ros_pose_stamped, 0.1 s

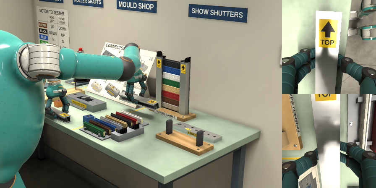R 622 -163 75, 9 -7 -99, -98 18 -10, 21, tips 0 -19 144, 12 20 146, -12 20 146. L 362 100 13, -1 -11 -99, -99 16 0, 23, tips 0 17 144, 12 -22 146, -12 -23 147. Base. Camera -780 -1282 652, 75 59 -29, 62 -79 0
right_pose: {position: {x: 0.6223, y: -0.1634, z: 0.0752}, orientation: {x: -0.639, y: 0.767, z: -0.055, w: 0.013}}
right_gripper: {position: 0.0213}
right_thumb: {thumb_x: 0.0000, thumb_y: -0.0186, thumb_z: 0.1445}
right_index: {index_x: 0.0115, index_y: 0.0199, index_z: 0.1462}
right_middle: {middle_x: -0.0115, middle_y: 0.0198, middle_z: 0.1461}
left_pose: {position: {x: 0.3615, y: 0.0998, z: 0.0128}, orientation: {x: 0.648, y: -0.759, z: 0.037, w: 0.041}}
left_gripper: {position: 0.0226}
left_thumb: {thumb_x: 0.0000, thumb_y: 0.0174, thumb_z: 0.1437}
left_index: {index_x: 0.0115, index_y: -0.0217, index_z: 0.1461}
left_middle: {middle_x: -0.0115, middle_y: -0.0229, middle_z: 0.1466}
base: {forward: 0.0000, left: 0.0000, turn_left: 0.000}

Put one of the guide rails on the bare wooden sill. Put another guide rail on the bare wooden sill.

right_pose: {position: {x: 0.6173, y: -0.1853, z: 0.1147}, orientation: {x: -0.665, y: 0.729, z: -0.163, w: 0.030}}
right_gripper: {position: 0.0063}
right_thumb: {thumb_x: 0.0000, thumb_y: 0.0098, thumb_z: 0.1298}
right_index: {index_x: 0.0115, index_y: -0.0041, index_z: 0.1362}
right_middle: {middle_x: -0.0115, middle_y: -0.0042, middle_z: 0.1361}
left_pose: {position: {x: 0.3614, y: 0.0997, z: 0.0124}, orientation: {x: 0.648, y: -0.759, z: 0.037, w: 0.041}}
left_gripper: {position: 0.0076}
left_thumb: {thumb_x: 0.0000, thumb_y: -0.0091, thumb_z: 0.1305}
left_index: {index_x: 0.0115, index_y: 0.0023, index_z: 0.1371}
left_middle: {middle_x: -0.0115, middle_y: 0.0023, middle_z: 0.1364}
base: {forward: 0.0000, left: 0.0001, turn_left: 0.000}
